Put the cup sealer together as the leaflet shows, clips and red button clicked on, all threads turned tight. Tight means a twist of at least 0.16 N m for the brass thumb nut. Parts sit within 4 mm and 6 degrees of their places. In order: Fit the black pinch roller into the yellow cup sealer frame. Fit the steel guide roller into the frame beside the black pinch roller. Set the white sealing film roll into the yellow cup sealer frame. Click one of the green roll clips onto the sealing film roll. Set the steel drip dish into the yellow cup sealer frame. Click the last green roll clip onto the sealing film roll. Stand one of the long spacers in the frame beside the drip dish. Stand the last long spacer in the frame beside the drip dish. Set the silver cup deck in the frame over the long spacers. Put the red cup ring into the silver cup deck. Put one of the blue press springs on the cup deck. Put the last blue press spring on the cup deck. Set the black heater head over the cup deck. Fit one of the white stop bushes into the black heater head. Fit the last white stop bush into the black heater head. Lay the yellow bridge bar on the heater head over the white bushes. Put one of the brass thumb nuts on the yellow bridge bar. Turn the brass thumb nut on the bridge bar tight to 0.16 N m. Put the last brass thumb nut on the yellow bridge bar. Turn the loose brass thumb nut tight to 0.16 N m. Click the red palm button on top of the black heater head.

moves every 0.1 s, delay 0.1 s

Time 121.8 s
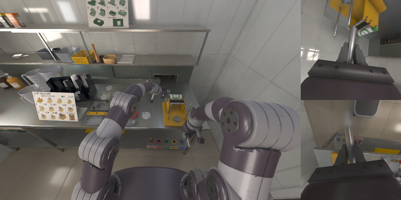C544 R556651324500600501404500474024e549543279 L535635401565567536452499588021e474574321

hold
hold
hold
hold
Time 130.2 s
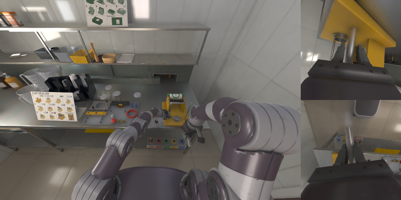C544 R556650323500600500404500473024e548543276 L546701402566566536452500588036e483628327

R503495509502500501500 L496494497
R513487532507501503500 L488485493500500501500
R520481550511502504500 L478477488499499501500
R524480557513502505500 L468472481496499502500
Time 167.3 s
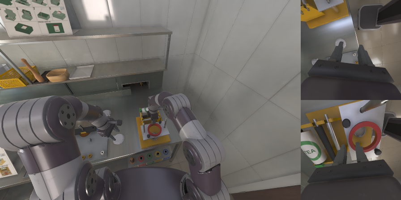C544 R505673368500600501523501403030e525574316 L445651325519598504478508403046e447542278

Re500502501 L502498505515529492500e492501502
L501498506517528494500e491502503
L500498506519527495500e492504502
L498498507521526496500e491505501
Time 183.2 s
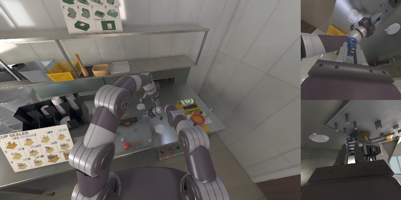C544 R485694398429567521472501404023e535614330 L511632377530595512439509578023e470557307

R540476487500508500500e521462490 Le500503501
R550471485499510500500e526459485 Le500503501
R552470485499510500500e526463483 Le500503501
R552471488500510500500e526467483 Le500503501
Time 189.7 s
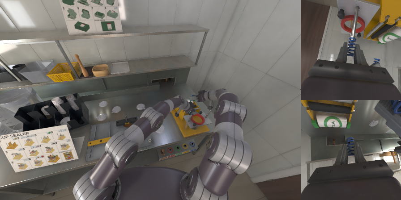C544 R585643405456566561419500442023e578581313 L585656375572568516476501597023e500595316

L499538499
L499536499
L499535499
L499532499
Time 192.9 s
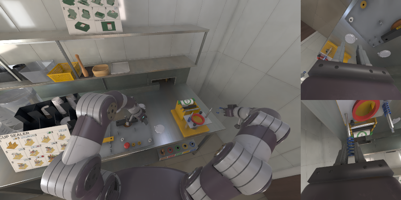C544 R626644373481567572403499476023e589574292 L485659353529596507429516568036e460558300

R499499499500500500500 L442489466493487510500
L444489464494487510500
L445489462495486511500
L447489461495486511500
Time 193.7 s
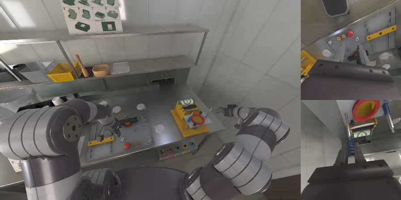C544 R626643373482567572403499476023e589574293 L444651325502600501406501535036e450546276

R499499500
hold
hold
hold
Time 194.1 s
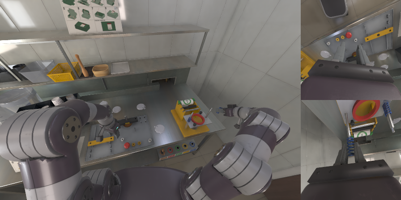C544 R626644373482567572403499476023e589573292 L443651325500600500406500535036e449545274

R500499498
R500499499
hold
hold
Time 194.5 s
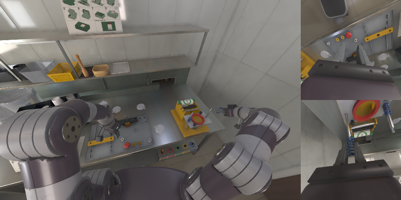C544 R626644373482567572403499476023e589574293 L444651325500600500406500535036e450545275

hold
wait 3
R496500517500500499500e498508509 Le500506495
R493502533500500498500
R493502534500500498500
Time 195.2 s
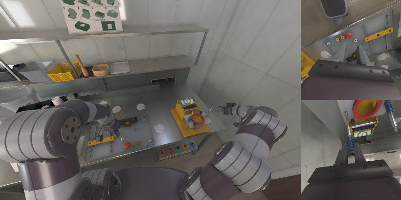C544 R626643378482567572403500476023e589573294 L444649325500600500406500535036e450544275

R495500526
R496503514
R498505505
R498506500500500499500
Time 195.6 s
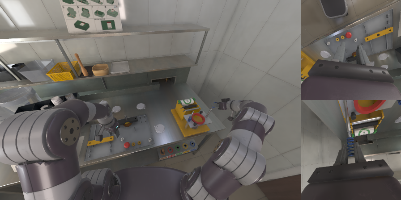C544 R624644387483567572403501476023e589578300 L444649325500600500406500535036e450545273

R499507499500500499500
R499505499
hold
hold
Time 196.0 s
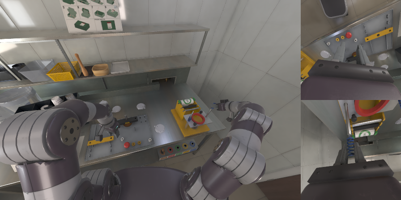C544 R624647387483567572403502476023e589579301 L444649325500600500406500535036e450545273

hold
R498502498
R499507498
R499510499
R499509499
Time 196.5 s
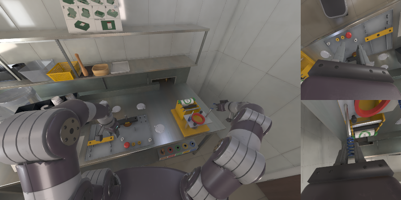C544 R624649387484567572403502476023e589580301 L444649325500600500406500535036e450545273

R499504499
hold
hold
hold
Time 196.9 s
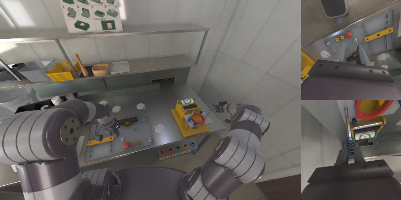C544 R624651387483567572403502476021e590582302 L444649325500600500406500535036e450545273

hold
R499515499
R499531499
R500538499
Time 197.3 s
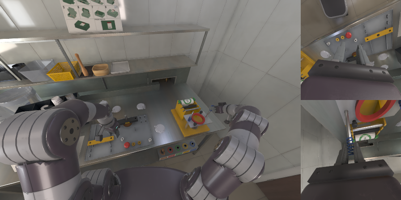C544 R624656387483568572403502476021e590583302 L444649325500600500406500535036e450545273

R500536499
R500538499
R500534499 L499500501
R500523499
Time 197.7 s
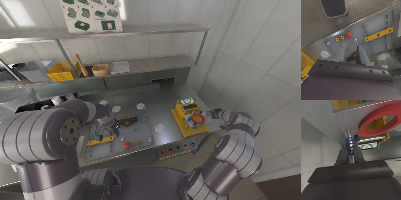C544 R624672387483567572403501476021e593594304 L443649325500600500406500535036e450545273

R499513499
R499506499
hold
hold
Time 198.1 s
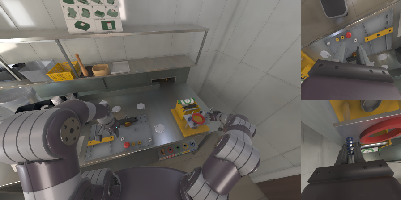C544 R624677387483567572403502476021e594599305 L443649325500600500406500535036e450545274

R499499499500500500500
hold
hold
hold
R499499499500500500515
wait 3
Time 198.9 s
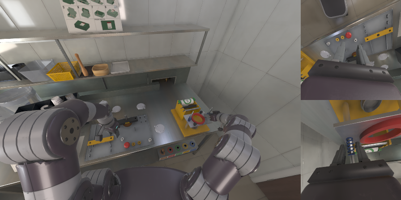C544 R624677387483567572403502476036e593599305 L443649325500600500406500535036e450545273

R500495495 L497502507501498500500
R503485484 L492509527503494500500
R501477474499500500500 L488516545505491500510
R492476467497500502500 L485518552507489500500
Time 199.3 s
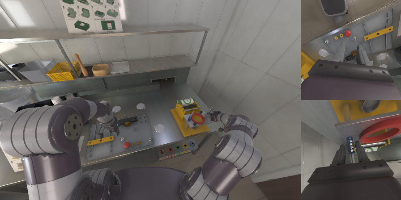C544 R624675385483567572403502476036e593596304 L442651330500600502405499531036e449546279

R478481465494499505509 L484518552508489501500
R460491465490498509500 L484518552508489501500
R445500466486497512500 L484517552508489500500
R440504468485497513500 L483517552508489500500
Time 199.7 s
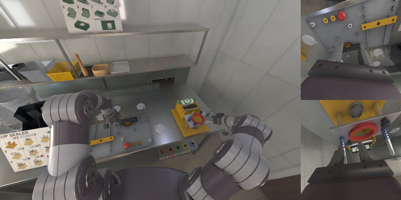C544 R619668372480570568403496476045e588583296 L437658350498600509402497518046e446554296

R440504467486497513500 L483517552508489500500
R440503466486497513500 L482517552509488500500
R439502467485497513500 L481516551509488499500
R438502470483497512500 L481516551509489499500
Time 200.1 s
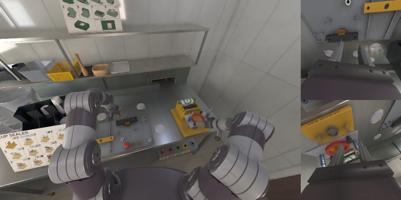C544 R591670357463578550407471477045e580574293 L430666375496598520400496499046e442565311

R436502473480496511500 L480517552509488499500
R436501477477495507500 L480518552510488499500
R438500480474494502500 L483515543509490499500
R439501477471494497500 L490508523
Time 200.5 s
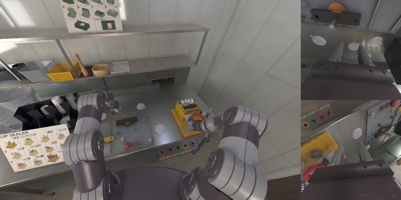C544 R565671347450583526413453484045e571569296 L422674397494595530402499482046e438580324

R442501473471495491500
R448500470473497484500
R454500470477498478500
R461501476483499473500e474497505 Le500496505
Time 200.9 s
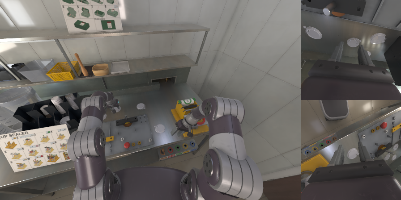C544 R541672336461591487408461497045e555564302 L420676403493594534403500477046e437584326

R463504488491499474500 L500499500
R457513507500497484500
R452521522506495494500
R451524528509494499500
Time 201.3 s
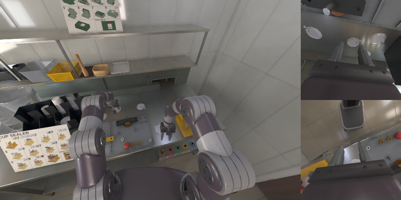C544 R523676332494596473400493499045e536566306 L420677403493594534403501477046e437584327

R451524530510493501500
R451524531509493501500
R451524531509494500500
R450525531509494500500
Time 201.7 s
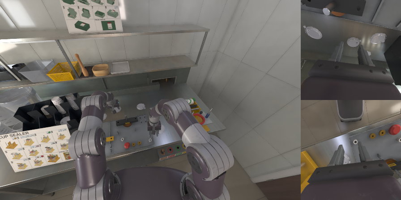C544 R502686345498599484401496489045e522577312 L420677403493594534403500477046e437584327

R451524531509493501500
R451524532510493501500
R459520527509495500500
R478511514
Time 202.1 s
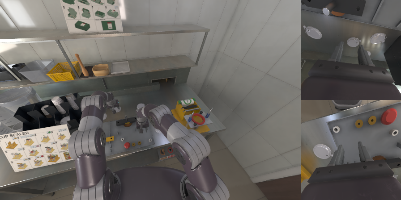C544 R481697358501600496402500479045e509593317 L420677403493594534403501477046e437584327

R494503504502499501500
R501499500
hold
hold
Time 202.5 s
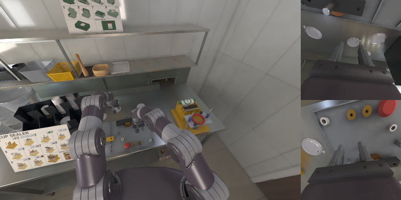C544 R475700362501600500403501477045e506598317 L420677403493594534403501477046e437584327

hold
R502500500 L502499500
R503500500
hold
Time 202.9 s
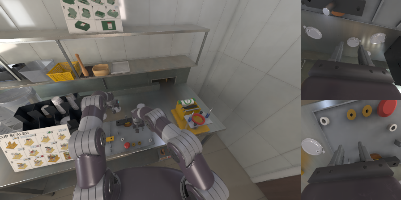C544 R475700362501600500403501477045e506598317 L420677403493594534403501477046e438584327

hold
hold
B499499500
B495492500
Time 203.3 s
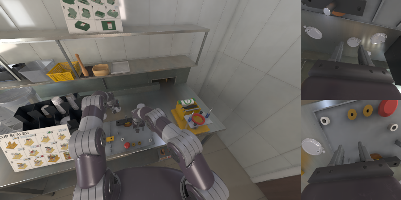C544 R476700362501600500403501477045e506598318 L420677403493594534403501477046e437584327

B488480500
B480467500
B475458500
B474457500
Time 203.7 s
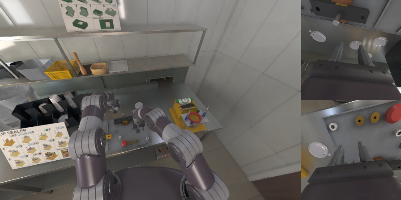C544 R478700361501600500403501477045e507598317 L422678402493594533403501477046e438583326

B478464500
B484475500
B493489501
hold
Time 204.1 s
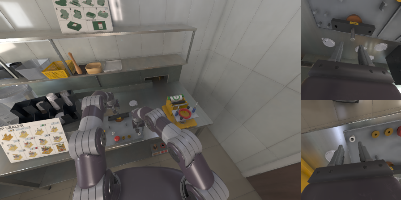C544 R474699364500600501403500477045e502599320 L419676404492594534403500477046e434584329

hold
hold
hold
L505496496
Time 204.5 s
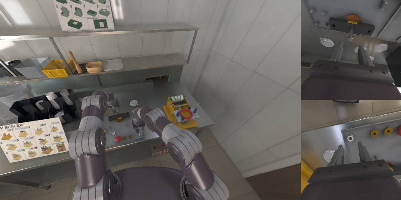C544 R476700362501600500403501477045e507599317 L421678403493594534403501477046e438584326

hold
hold
hold
L500520503500498500486
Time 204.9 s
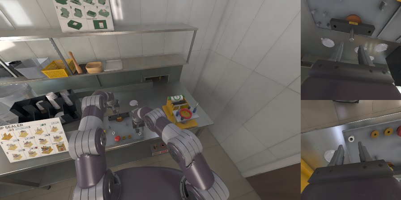C544 R476700363501600500403501477045e506599318 L420677403493594534403501477046e437584327

L500539507499497501500
L500541509
L499531509
L498521506501499500500
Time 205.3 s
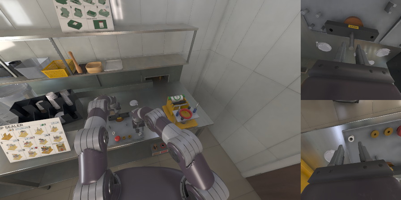C544 R476700362501600500403501477045e506599317 L420692406491594532403500475032e437595331

L499513504
L500506501
hold
hold
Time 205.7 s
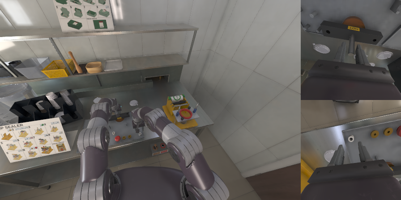C544 R476700362501600500403501477045e506598317 L419697408491594533403500474032e437602333

hold
L501499499500500500468
hold
L501498499
hold
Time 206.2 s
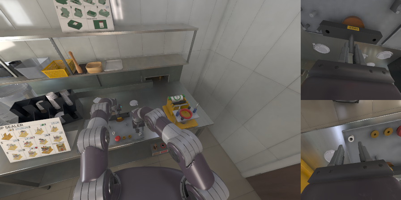C544 R476700362501600500403501477045e506598318 L419697408491594533404500474018e437602333

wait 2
L502489499
L501478499
L501464500
L501456499
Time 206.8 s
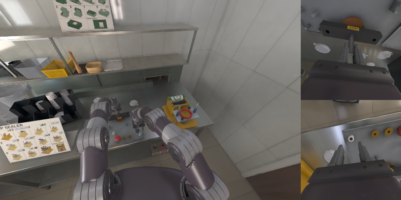C544 R476700362501600500403501477045e506598317 L420694407491594532403500474018e437600332

L501467499
hold
L501496499
hold
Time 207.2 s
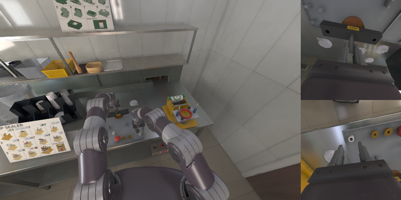C544 R476700362501600500403501477045e506598318 L419684408491594532404500474018e437592331

R501502498500500500486
R502518496500500501500
R502535496
R501538497501499501500
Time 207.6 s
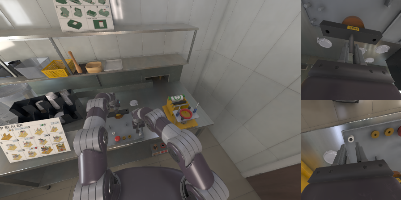C544 R476703362500600500403500477031e506601317 L419684408491594532403500474018e438592331

R501531498
R501522498
R501514499
R501506499
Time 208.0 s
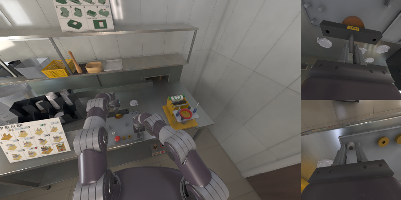C544 R476717361500600500403500476031e505612319 L419684408491594532404500474018e438592330

hold
hold
R501499498500501500469
hold
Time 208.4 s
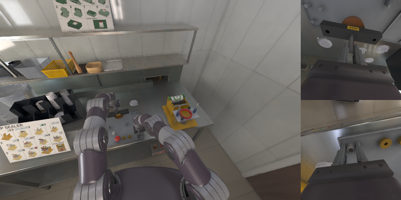C544 R476719362500600501403500476031e505614319 L419683408491594532403500474018e437592331

R501499498500500500500
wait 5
R502498498
hold
hold
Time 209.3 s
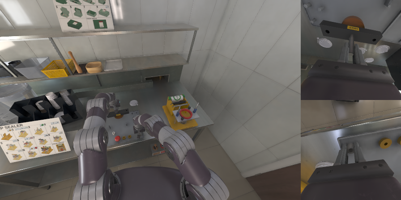C544 R476719361500600501403500476023e505613319 L419684408491594532404500474018e437592330

hold
R501485498 L523485489501502500500
R503470498 L545474479500503500500
R513459499501502501500 L556467474500504500500
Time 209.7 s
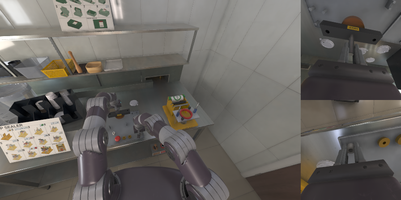C544 R476715361500600501403500476023e506611318 L426681405492594533403500475018e440589329

R525457499501504501500 L557468474499504500500
R539460501501506500500 L556469476499504500500
R550467502502507500500 L554469478499504500500
R555470502502508501500 L554468481500501500500
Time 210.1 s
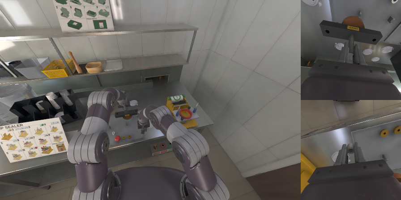C544 R488699362498600503402499483023e511594318 L448669396494595532402500481018e451574322

R556470502502508500500 L553465484500497500500
R558469501503508500500 L554462484500495499500
R557468500504508500500 L552462481500494499500
R556467499504508500500 L549462475501494500500
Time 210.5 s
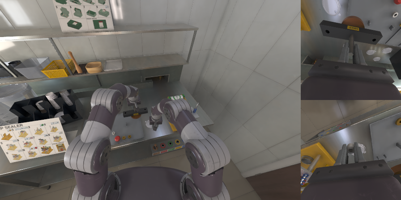C544 R511686363497600508400497494022e526579314 L470655389492595530403500476018e462565313

R555467497504507499500 L546462470502494500500
R555466493505507499500 L543462466502496500500
R554466489505508498500 L540463462502499500500
R553465485505508498500 L538463460502502500500
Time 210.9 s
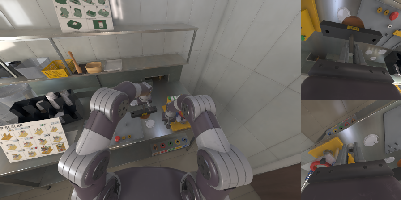C544 R534672361498599515400497505022e539566306 L488641376489594531405499469018e469556302

R550465482505508498500 L537463460501504500500
R549465479505508497500 L537463460501505499500
R548465477504507497500 L534466463502505499500
R548463476506506496500e511473467 L521477475e500494485
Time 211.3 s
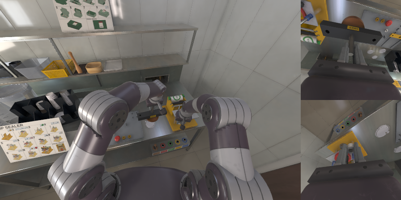C544 R556658354502597523401499516022e548555292 L504626361491594533403500474018e471549289

R544466478506504494500 L507490490
R527478486504502495500 L500497498500501500500
R509491495 L498497500
R501497500
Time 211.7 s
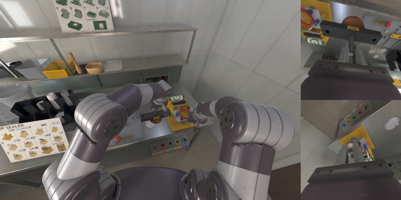C544 R570648347509595529402502521022e551547280 L507624357492594534403500476018e471548286

hold
hold
hold
R498498498 L499496496
